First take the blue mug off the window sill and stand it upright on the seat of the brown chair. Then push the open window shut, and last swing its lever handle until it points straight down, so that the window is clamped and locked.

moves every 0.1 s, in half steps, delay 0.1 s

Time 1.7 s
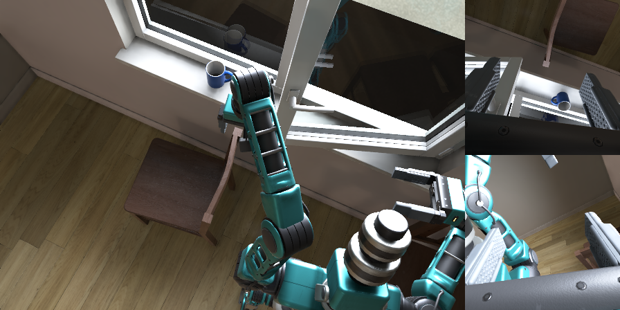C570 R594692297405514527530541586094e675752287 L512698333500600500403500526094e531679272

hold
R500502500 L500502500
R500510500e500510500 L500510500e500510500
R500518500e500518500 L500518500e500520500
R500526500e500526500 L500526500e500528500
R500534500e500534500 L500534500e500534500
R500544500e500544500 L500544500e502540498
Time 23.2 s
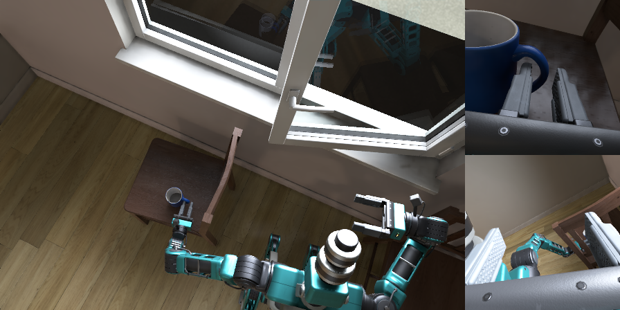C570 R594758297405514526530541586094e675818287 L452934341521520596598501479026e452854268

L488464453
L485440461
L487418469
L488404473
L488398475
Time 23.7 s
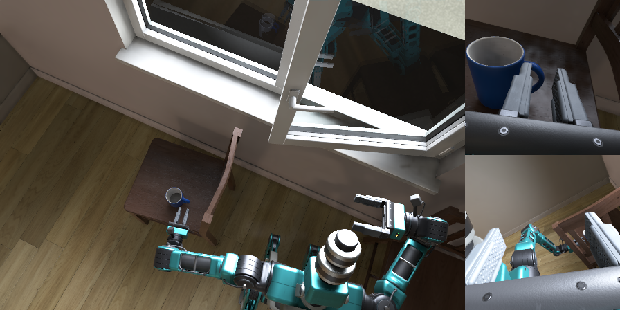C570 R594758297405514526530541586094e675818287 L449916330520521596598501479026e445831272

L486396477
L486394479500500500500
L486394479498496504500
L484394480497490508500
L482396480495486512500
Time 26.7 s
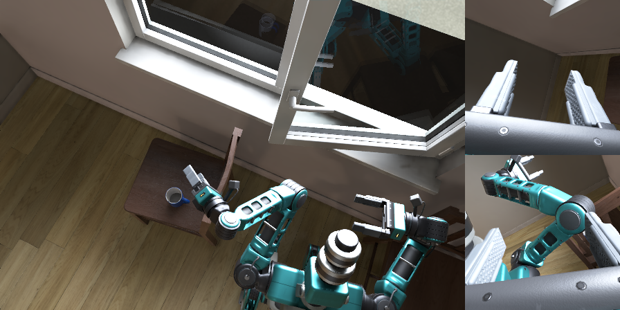C570 R594758297405514527530541586094e675818287 L479764332451528582537592490057e556793318

L594462547510518521500e517564512
L596460545510518521500e513556507
L597460541512520519500e505552510
L599460537514520519500e497548512
L599460535516518518500e491542511
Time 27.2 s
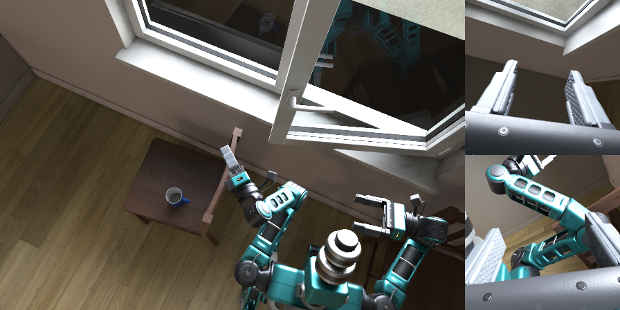C570 R594758297405514527530541586094e675818287 L503755344461512591518598495057e559806320

L602458531516518518500e495536508
L602458529517518516500e493530507
L600458525519516514500e487524509
L598458523519516514500e489518507
L597460519517514512500e494510503
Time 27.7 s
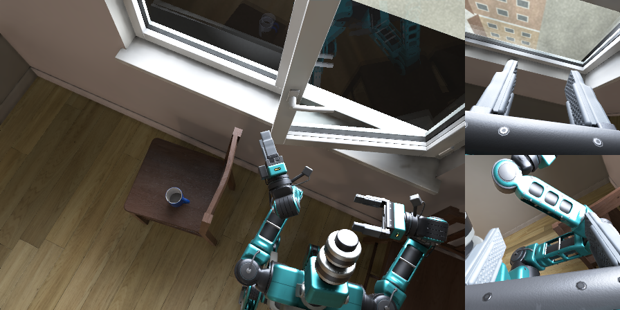C570 R594758297405514526530541586094e675818287 L531744352475493597503600508057e557816322

L581464513513512509500e491502505
L565472510509510507500e500498500
L544480506508506505500e500498500
L528488503e494496503
L510494501502502500500
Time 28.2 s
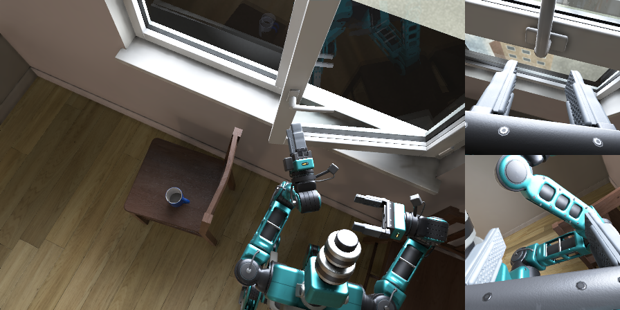C570 R594758297405514526530541586094e675818287 L550736355484482597497598518057e556817323

hold
hold
hold
L508500503500502500477
L519498508498504500500
L535496513494510501500e498484500
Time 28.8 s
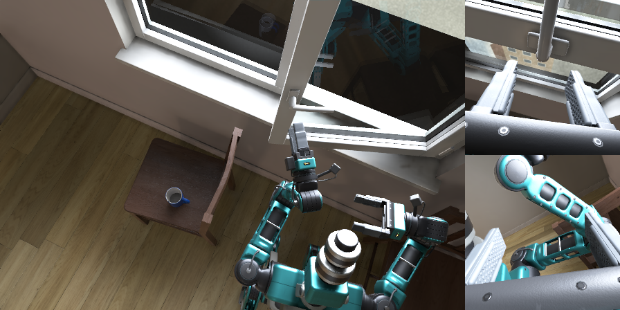C570 R594758297405514526530541586094e675818287 L551736356485482597498598518056e556816323

L549494518490518501500e496480502
L552494525488522499500e500476498
L552494529488524499500e500478498
L549494535488524501500e490478503
L543494538490522501500e483480507
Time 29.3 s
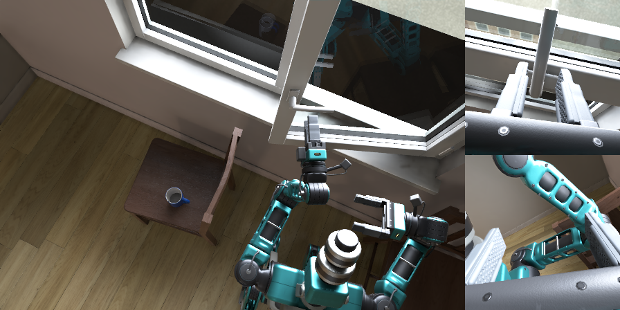C570 R594758297405514526530541586094e675818287 L565734363504492600500600508034e555810323

L529496537492516499500e477486510
L519498532496510500500
L510498523
L505500512
hold
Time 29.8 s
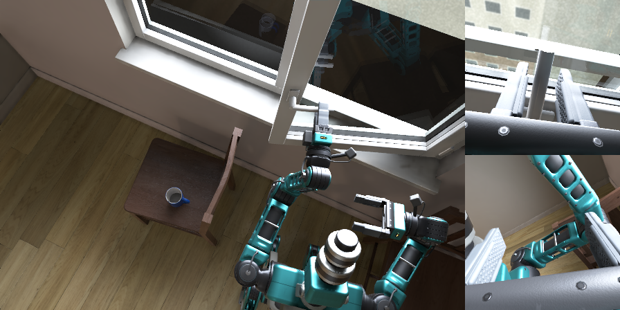C570 R594758297405514527530541586094e675818287 L571733371514497599500600503034e552807324

L500500502
L500498500500500500465
hold
L500500500
hold
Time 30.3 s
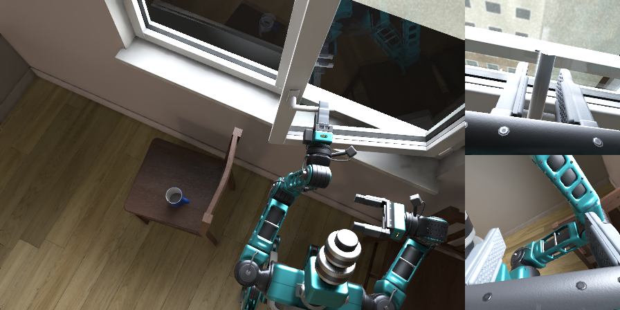C570 R594758297405514526530541586094e675818287 L571733371514497599501600503032e552807324

hold
hold
hold
hold
L501502510500502500500
L502502522500504500500
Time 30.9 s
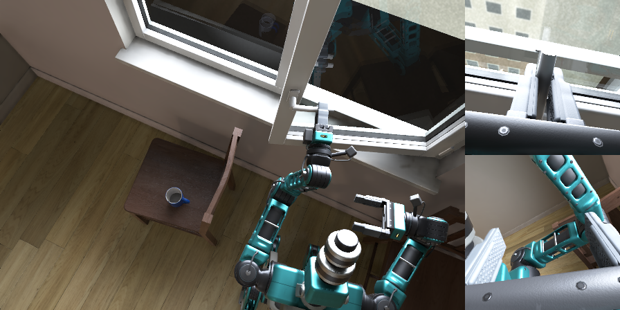C570 R594758297405514526530541586094e675818287 L571733371514496599501600504016e552807324

L504502545500508500500
L506502563500512500500
L509502577500516500500
L513502581500516500500
L517502584500516500500
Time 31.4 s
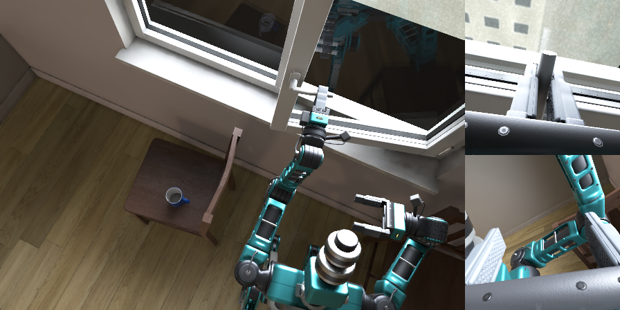C570 R594758297405514527530541586094e675818287 L573733387525496597501600504016e550808325

L519502582500516500500
L521502580500516500500
L521502574500514500500
L520502564500512500500
L517502552500510500500
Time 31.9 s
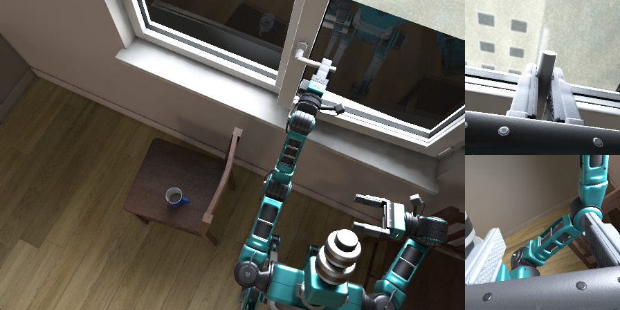C570 R594758297405514527530541586094e675818287 L578733409541496591501600503016e545800326

L513502537500508500500
L510502527500504500500
L507502517500502500500
L505502512500502500500
L503502510
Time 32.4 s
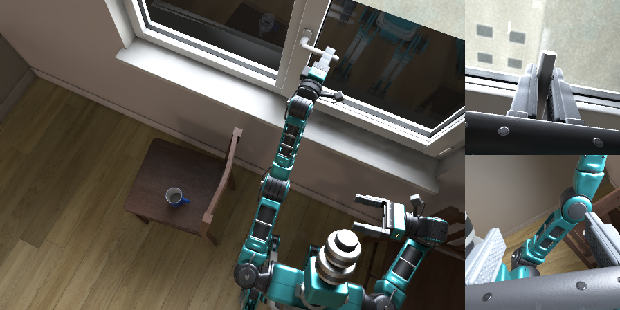C570 R594758297405514527530541586094e675818287 L581733418547496588501600503016e542791324

L503502510
L503504512
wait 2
L503506512502502504500
L503512512505502510500
L503522510510500521500
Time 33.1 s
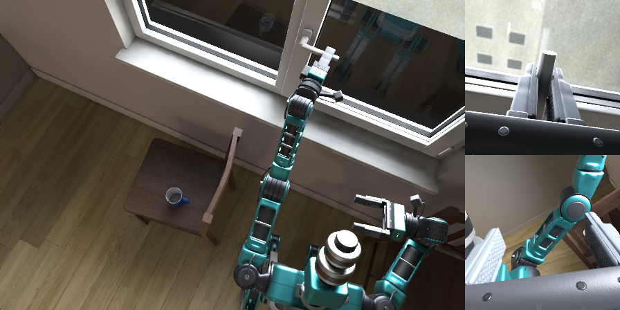C570 R594758296405514527530541586094e675818287 L581733418548496588501600504016e541790323

L501532510515500535500
L499544510516500544500
L495548510516498546500
L491548509516498548500
L489546511516498548500
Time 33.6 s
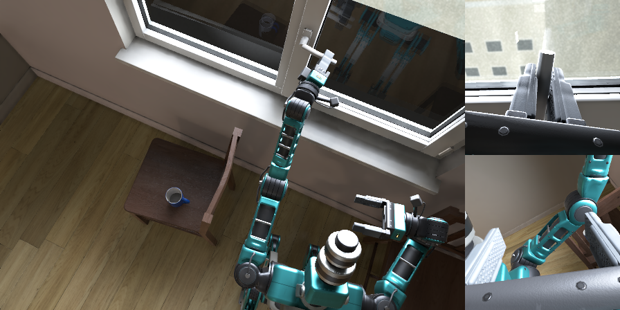C570 R594758297405514526530541586094e675818287 L581738418549496587478596517018e541796326

L487546513516498546500
L485544515516498546500
L480548516516498548500
L474556520515498552500
L468566523511496551500
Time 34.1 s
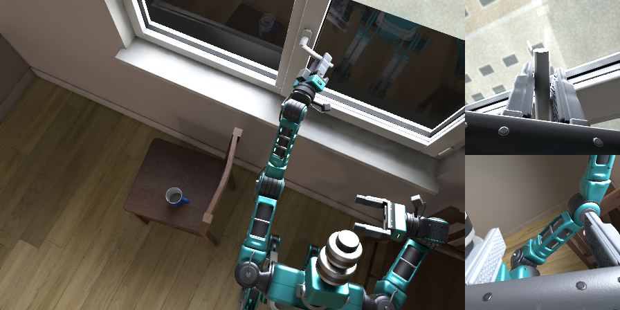C570 R595758296405514527530541586094e675818287 L579743419550498587446578532021e537803329

L466552521514496547500
L468540521516496548500
L466536523516496546500
L464532523516496544500
L462530523518496544500
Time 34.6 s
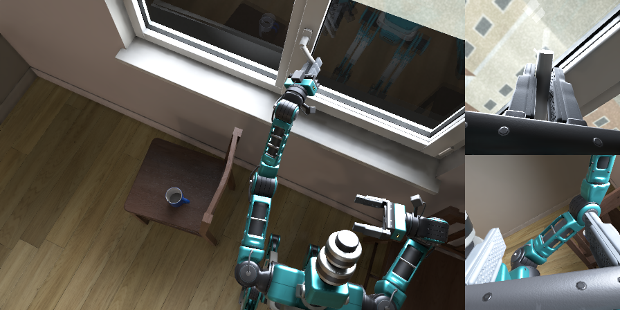C570 R594758297405514527530541586094e675818287 L574750422549502587426554540019e533806330

L460526524518496544500
L458524524518494544500
L458520524518494544500
L456516524518494544500
L455512526518494544500
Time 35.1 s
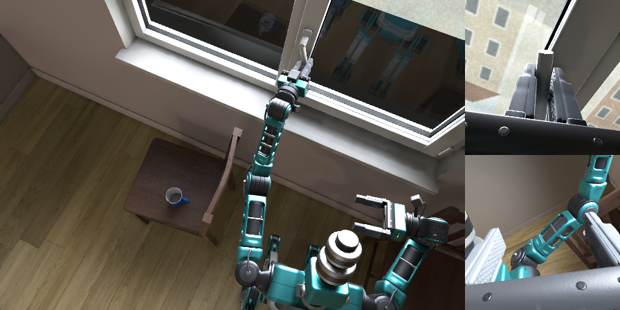C570 R594758297405514527530541586094e675818287 L568754425548505587414521546019e528808331

L455508526518494542500
L458506524519494540500
L460502522517494536500
L466500519514494527500
L472500518510494519500
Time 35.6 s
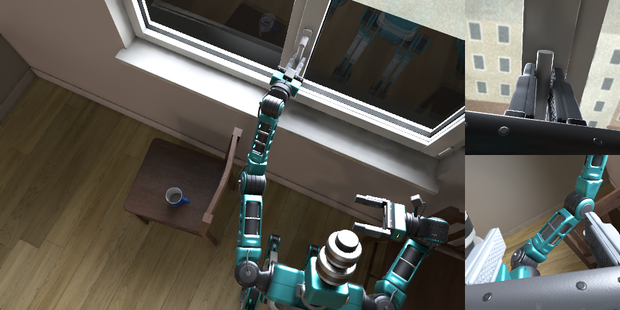C570 R594758297405514527530541586094e675818287 L562755427546507588412490547019e523806332

hold
hold
L485500509505496509510
L496502502504498504512
L500502498
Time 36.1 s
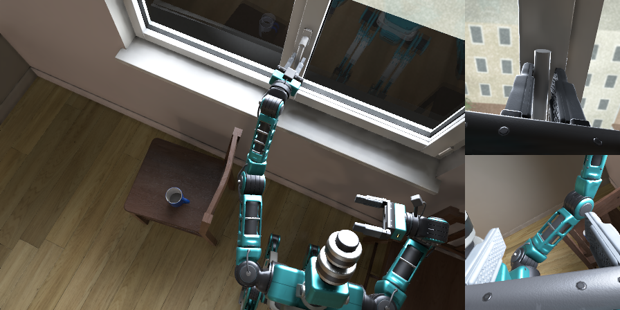C570 R594758297405514526530541586094e675818287 L561755428546507589412487546032e523805332

L507500495502498504540
L499498488502498504540e488508501
L490500479500500502540
L479500462500500500540
L475500446500500500535
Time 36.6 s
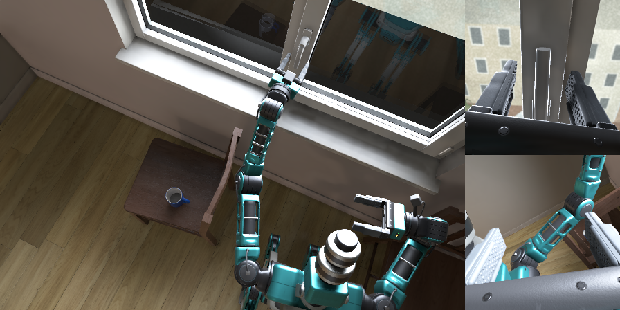C570 R594758297405514526530541586094e675818287 L560755424545508589412486546063e521808332

L470502437
L470500437
L475500446
L480500458
L487500471
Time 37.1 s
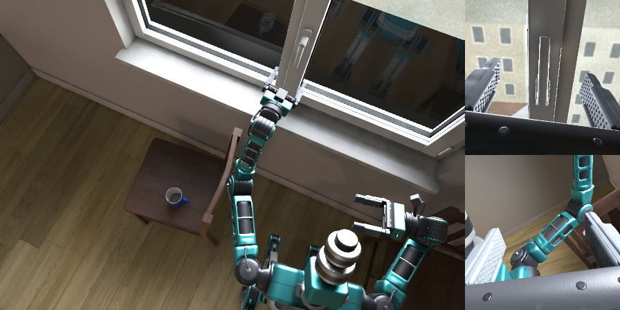C570 R594758297405514526530541586094e675818287 L553755408545507589412486546094e513817333

L491500483
L497500494
L498500498
hold
hold
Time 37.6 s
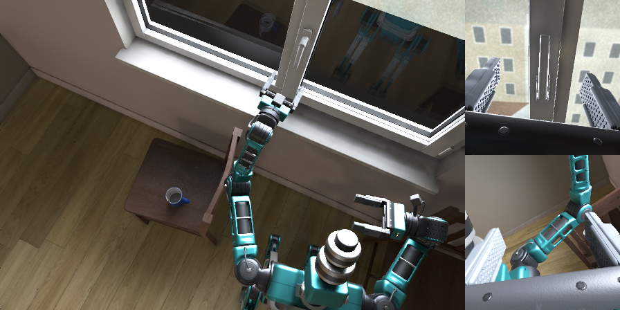C570 R594758297405514526530541586094e675818287 L551755405545508589412486546094e511819332

hold
hold
hold
hold
hold
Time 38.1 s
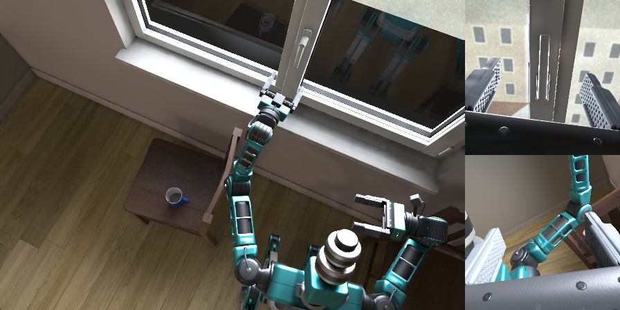C570 R594758297405514526530541586094e675818287 L551755405545508589412486546094e510819332

hold
hold
hold
hold
hold
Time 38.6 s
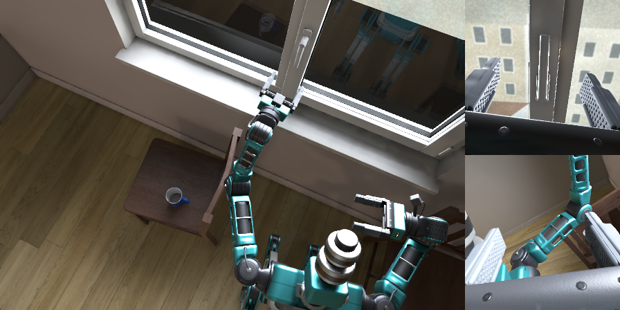C570 R594758297405514526530541586094e675818287 L551755405545508589412486546094e510819332

done
